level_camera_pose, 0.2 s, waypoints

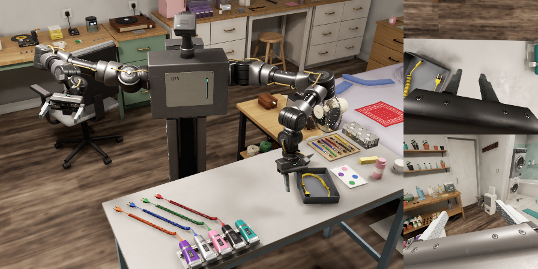R -506 721 1230, -4 7 -100, -99 -13 4, 110. L 366 1045 1230, 12 94 -30, -97 5 -25, 40. Camera 1159, 0 54 84, 100 0 0
R373680558496507400401487504110 L592761558512594470403505475040

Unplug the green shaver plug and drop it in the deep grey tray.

R374680557494507400401487505110 L566761547512595470403504474040
